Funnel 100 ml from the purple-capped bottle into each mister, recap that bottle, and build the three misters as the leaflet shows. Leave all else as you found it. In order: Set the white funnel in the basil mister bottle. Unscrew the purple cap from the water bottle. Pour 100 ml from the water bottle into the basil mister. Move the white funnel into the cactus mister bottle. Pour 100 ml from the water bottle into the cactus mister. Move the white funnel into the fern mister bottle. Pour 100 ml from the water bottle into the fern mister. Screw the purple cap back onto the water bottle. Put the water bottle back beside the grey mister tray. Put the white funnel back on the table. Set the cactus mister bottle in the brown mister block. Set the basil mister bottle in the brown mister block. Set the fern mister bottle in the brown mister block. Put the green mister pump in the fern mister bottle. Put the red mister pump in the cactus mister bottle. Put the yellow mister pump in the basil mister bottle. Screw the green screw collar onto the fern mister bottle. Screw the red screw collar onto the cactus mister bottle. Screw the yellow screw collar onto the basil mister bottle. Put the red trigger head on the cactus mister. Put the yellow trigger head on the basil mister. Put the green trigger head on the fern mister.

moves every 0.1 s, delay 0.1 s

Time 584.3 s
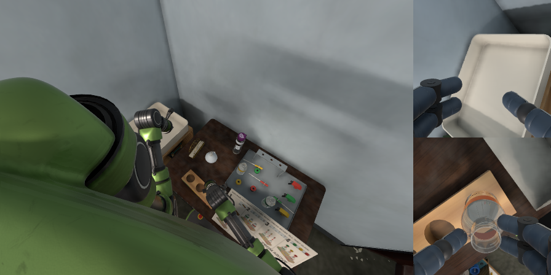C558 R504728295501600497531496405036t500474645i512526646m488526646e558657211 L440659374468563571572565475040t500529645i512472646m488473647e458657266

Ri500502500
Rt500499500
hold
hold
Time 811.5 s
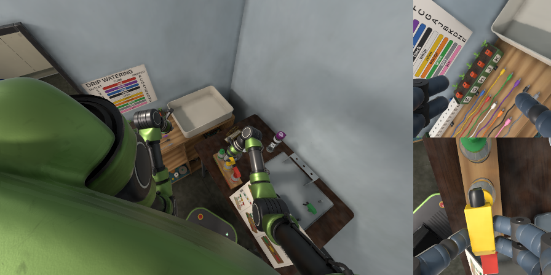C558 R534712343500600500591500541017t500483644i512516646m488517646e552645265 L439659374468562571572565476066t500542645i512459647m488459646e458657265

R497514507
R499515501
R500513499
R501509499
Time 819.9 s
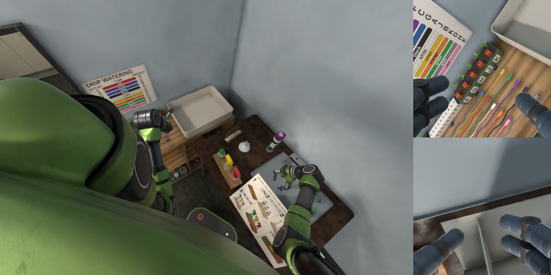C558 R606731310483597482533488406036t500473646i512526646m488526647e569654239 L439659374468562571572565476066t500542645i512459647m488459646e458657266

R581509449502553492500
R580507448504553493500
R579506447506553494500
R577506447507553496500
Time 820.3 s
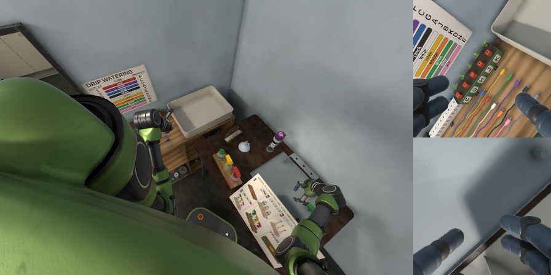C558 R632734295482598494475490404036t500473646i512526646m488526647e570655232 L439659374468562571572565476066t500542645i512459647m488459646e458657266

R572508449508552497500
R561513456508547498500
R547517466507540499500
R530519479505528499500
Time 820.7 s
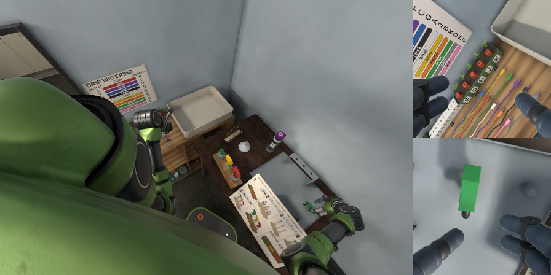C558 R653737281485598512428498430036t500473646i512526646m488526647e573655228 L439659374468562571572565476066t500542645i512459647m488459646e458657266

R516517489503518499500
R506512496501510499500
hold
hold
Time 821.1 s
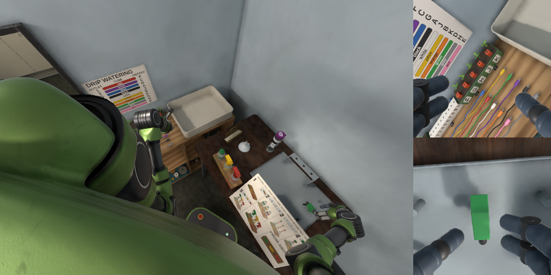C558 R659742277489598518415500447036t500473646i512526646m488526647e577654228 L439659374468562571572565476066t500542645i512459647m488459646e457657266

hold
hold
hold
hold
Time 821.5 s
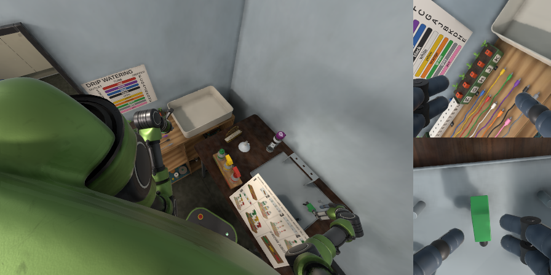C558 R659743277489598518415500448036t500473646i512526646m488526647e577654228 L439659374468562571572565476066t500542645i512459647m488459646e458657266

hold
R499499500
hold
hold
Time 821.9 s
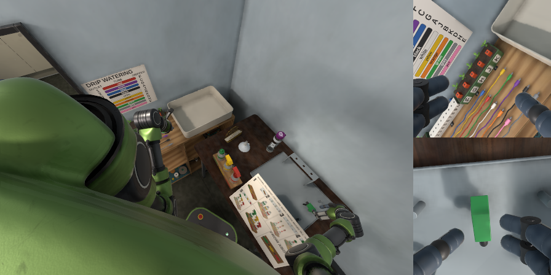C558 R659743277489598518415500448036t500473646i512526646m488526647e577654228 L439659374468562571572565476066t500542645i512459647m488459646e458657266

hold
hold
hold
hold
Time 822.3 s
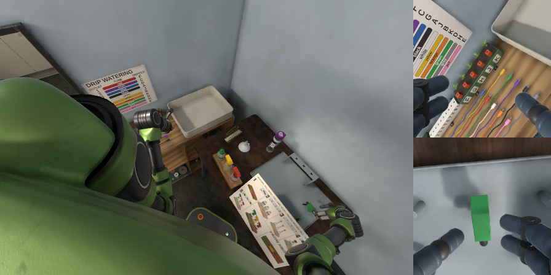C558 R659743277489598518415500448036t500473646i512526646m488526647e577654228 L439659374468562571572565476066t500542645i512459647m488459646e458657266

hold
R499506501
R498513502
R497523504
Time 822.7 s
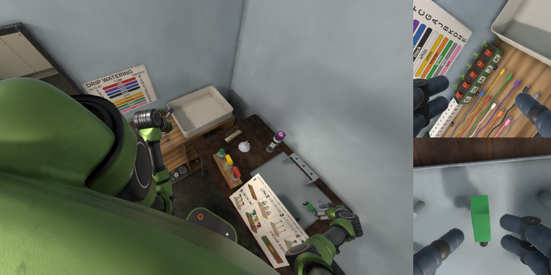C558 R659743277489598518415500447036t500473646i512526646m488526647e577654228 L439659374468562571572565476066t500542645i512459647m488459646e458657266

R497529505
R498526505
R498519503
R499510501
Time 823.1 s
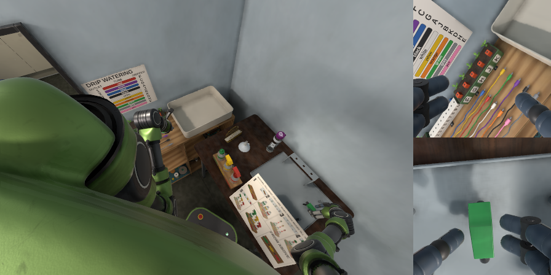C558 R658752279489598518415500447036t500473646i512526646m488526647e582652231 L439659374468562571572565476066t500542645i512459647m488459646e457657266

hold
hold
Rt500505500i500496500m500495500
Rm500494500
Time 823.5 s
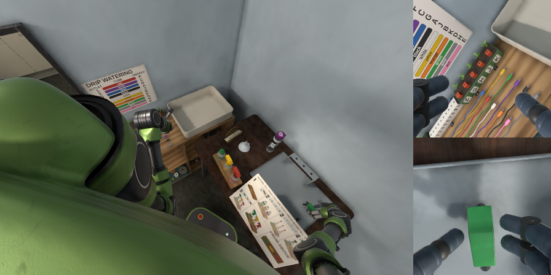C558 R658754279489598518415500447036t500473646i512526646m488526647e583651231 L439659374468562571572565476066t500542645i512459647m488459646e458657266

Rt500505500i500495500
R499499500t500505500i500495500m500494500
Rt500505500i500496500m500494500
Rt500505500i500496500m500494500
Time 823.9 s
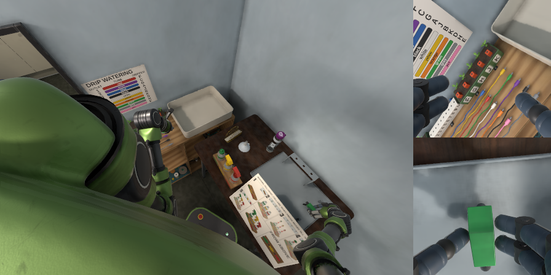C558 R658754279489598518415500448023t500480646i512520646m488519647e583651231 L439659374468562571572565476066t500542645i512459647m488459646e458657266

Rt500501500i500495501m500499500
Rt500502499i500499500m500498499
Rt500512495i500493497m500490496
Rt500522490i500486494m500482493
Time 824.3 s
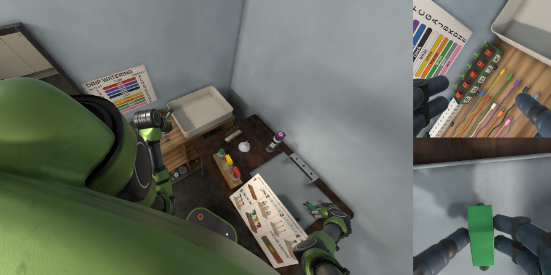C558 R658754279489598518415500448020t500481646i512518647m488518647e583651231 L439659374468562571572565476066t500542645i512459647m488459646e458657266

R500498500t500528486i500480491m500477490
R499491499t500526487
R499482499
R499475499
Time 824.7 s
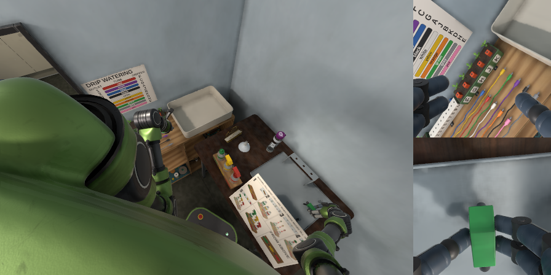C558 R658753279489598518415500447017t500483644i512518646m488517647e582652231 L439659374468562571572565476066t500542645i512459647m488459646e457657266

R499474499i500480491
R499480499
R499489499
hold
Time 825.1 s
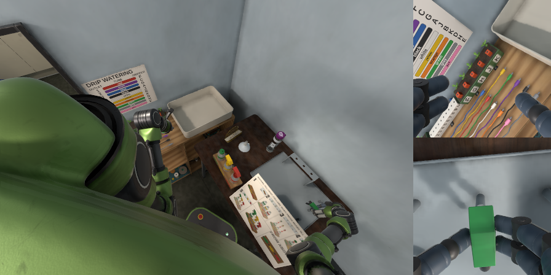C558 R658745279489598518415500448017t500483644i512518646m488517647e578654229 L439659374468562571572565476066t500542645i512459647m488459646e458657266

hold
hold
hold
hold
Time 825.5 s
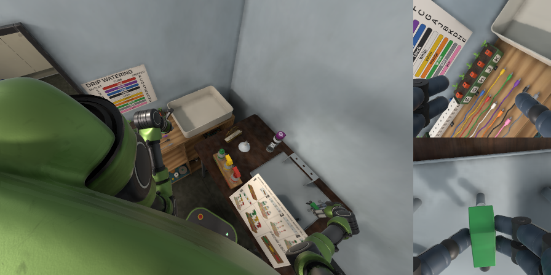C558 R658745279489598518415500448017t500483644i512518646m488517647e577654229 L439659374468562571572565476066t500542645i512459647m488459646e457657266

hold
hold
hold
R502493499497495498500
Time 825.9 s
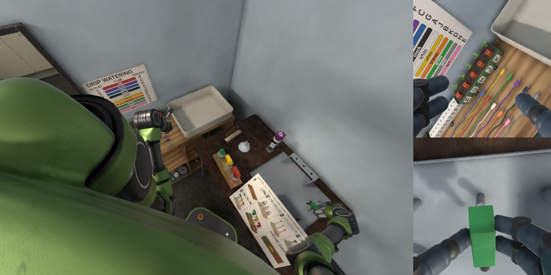C558 R658745279489598518415500448017t500483644i512518646m488517647e577654229 L439659374468562571572565476066t500542645i512459647m488459646e458657266

R505487500494489496500
R508480502488478491500
R508476505483469487500
R508474510479462484500
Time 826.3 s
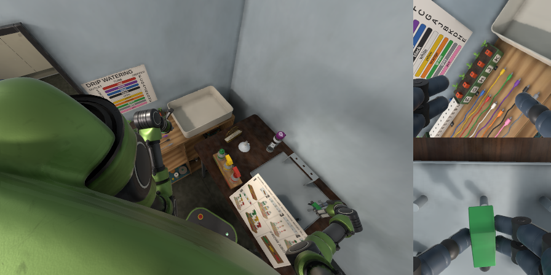C558 R660741279493599509423500436017t500483644i512518646m488517647e577653229 L439659374468562571572565476066t500542645i512459647m488459646e458657266

R508474514478458482500
R507475519478456482500
R507475524478456481500
R506475529479456481500t500524489i500479491m500477490
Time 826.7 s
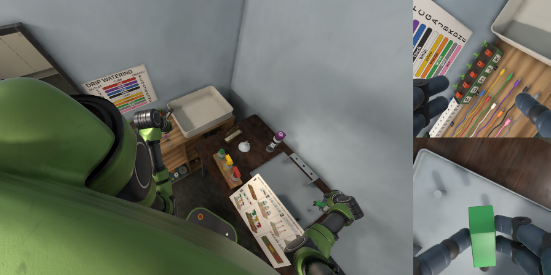C558 R663734283514598486458493409017t500483644i512518646m488517647e577653232 L439659374468562571572565476066t500542645i512459647m488459646e458657266

R504475534479456481500
R502474538480455481500
R500473543480455481500
R497472547481454481500
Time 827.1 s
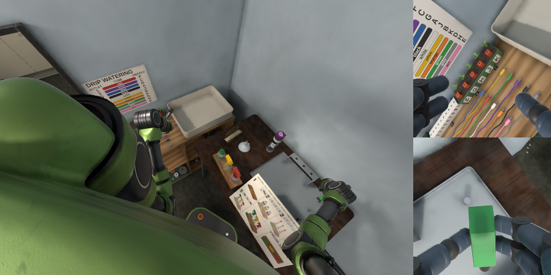C558 R665726294543588478502475403017t500483644i512517646m488517647e576653236 L439659374468562571572565476066t500542645i512459647m488459646e458657266

R493472551481454481500
R489472555482454480500
R485472559483454480500
R480472562483454480500
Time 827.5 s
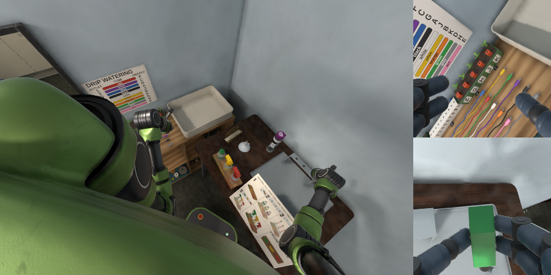C558 R664717310568572490539452421017t500483644i512517646m488517647e574652240 L439659374468562571572565476066t500542645i512459647m488459646e458657266

R475473564483454480500
R468474565483454480500
R463475566483454480500
R457476566483454480500
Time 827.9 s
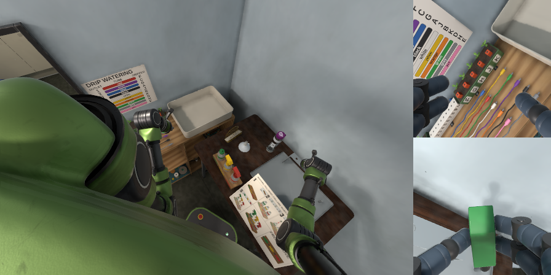C558 R655707334582554520557427463017t500483644i512517646m488517647e571652245 L439659374468562571572565476066t500542645i512459647m488459646e458657266

R451478565483454480500
R445480563483454480500
R440482561484454480500
R436485558484455481500
